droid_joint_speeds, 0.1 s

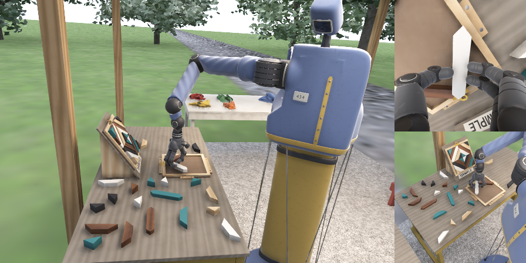R joints 92 115 -125 125 -63 -19 102, 231 -665 886, 1 0 -100, 99 -12 1, 25, tips 0 -25 159, 15 23 160, -15 23 160. Torso joints 861. Base. Camera 1479 119 1659, -83 -44 -35, -49 87 6

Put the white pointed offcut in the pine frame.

[0.19, 0.05, -0.17, -0.04, -0.03, -0.05, -0.08, 0.93, 0.000, 0.000, 0.000, 0.000, 0.000, 0.000, 0.000, 0.000, 0.000, 0.009, 0.000, 0.000, 0.00]
